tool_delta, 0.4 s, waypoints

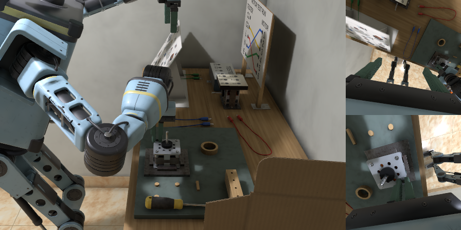R -32 638 1004, 1 100 1, -100 1 -1, 9. L 1 359 1317, 0 100 0, 19 0 -98, 110. Base. Camera 734, 1 48 88, 100 -3 0

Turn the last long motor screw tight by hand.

R500501500500499420514 L500500500500500500500 B500500500
